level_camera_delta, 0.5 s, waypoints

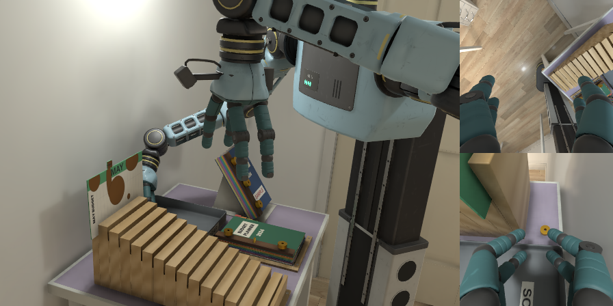R -237 580 1108, -21 70 -69, -96 0 29, 30, tips 18 -23 131, 19 23 131, -19 23 131, -19 -22 131. L 20 219 620, 0 100 0, -40 0 92, 112, tips 19 66 131, 19 -66 131, -19 -66 131, -19 66 131. Base. Camera 663, 2 33 94, 100 -6 0

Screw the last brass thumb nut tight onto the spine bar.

R489503499500500500499t500501499i500500500m500500500r500501499 L501500499500500500500 B500500500
